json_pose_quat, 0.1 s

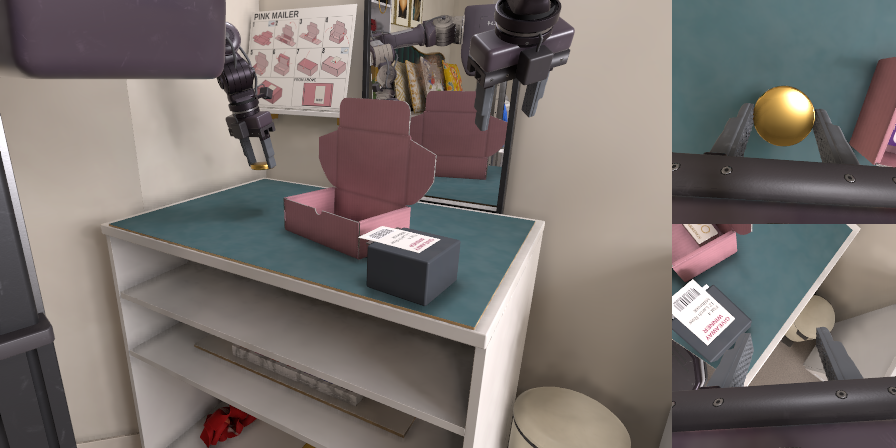R 497 -219 292, 48 30 -82, 80 -54 26, 60. L 501 394 136, 28 -1 -96, 17 -98 6, 56. Base. Camera -113 -519 343, 65 69 -32, 73 -69 1
{"right": {"position": [0.497, -0.219, 0.292], "rotation": [0.012, -0.827, -0.478, -0.296], "gripper": 0.060}, "left": {"position": [0.501, 0.394, 0.136], "rotation": [0.017, 0.986, 0.090, 0.139], "gripper": 0.056}, "base": [0.000, 0.000, 0.000]}

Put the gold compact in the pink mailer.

{"left": {"position": [0.494, 0.336, 0.137], "rotation": [0.023, 0.984, 0.068, 0.161], "gripper": 0.054}}
